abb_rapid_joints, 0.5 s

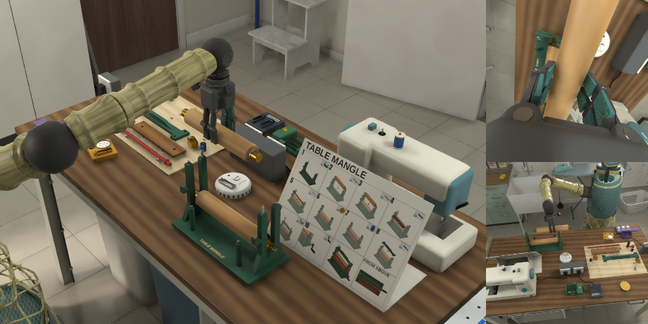R joints 135 41 54 75 -58 -95 95, 824 -370 303, 0 1 -100, 94 34 1, 49. Torso joints 446. Base. Camera 345 -1745 1204, 30 76 -57, 93 -38 -1
MoveAbsJ [134.9,41.0,53.7,74.7,-57.9,-95.2,95.0], vmax, fine, tool0;
g_MoveTo 49.1;
Set_torso [446.2];
Set_base [0.0,0.0,0.0];

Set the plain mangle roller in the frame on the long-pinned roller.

MoveAbsJ [135.9,47.6,51.4,73.0,-61.8,-97.0,86.8], vmax, fine, tool0;
g_MoveTo 39.3;
